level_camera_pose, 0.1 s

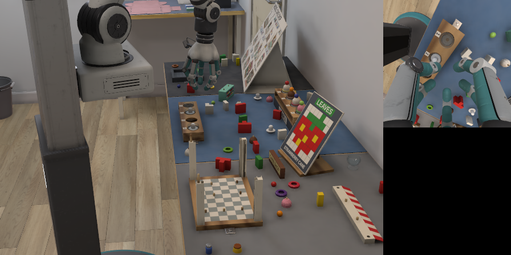R 17 625 1708, -10 99 -3, 96 9 -28, 46, tips 0 -31 146, 30 -10 146, 18 25 146, -18 25 147, -29 -10 147. Base. Camera 756, -1 42 91, 100 3 0
R504656677490599497596509472046t500500500i500500500m500500500r500500500l500500500 B500500500

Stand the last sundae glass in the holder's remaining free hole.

R514652668490599497595508470046m500501500
